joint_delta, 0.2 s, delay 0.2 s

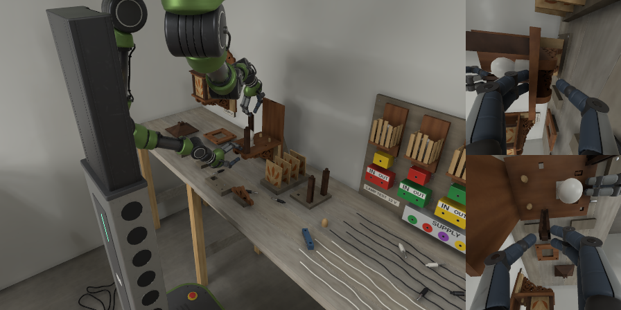R joints -44 48 41 -29 -56 -124, 618 252 1073, 3 11 -99, -100 1 -3, 22, tips 0 -20 145, 12 19 147, -12 19 146. L joints -6 -19 83 -10 -23 14, 492 199 914, 99 0 -14, -14 0 -99, 40, tips 0 29 146, 12 -28 147, -12 -28 147. Torso joints 824. Base. Camera -337 -934 1711, 50 71 -50, 81 -59 -3

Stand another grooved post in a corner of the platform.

R525464611561436521521t500489500i500510500m500511500 L501503491505492496484t500500500i500518495m500518495 B500500500
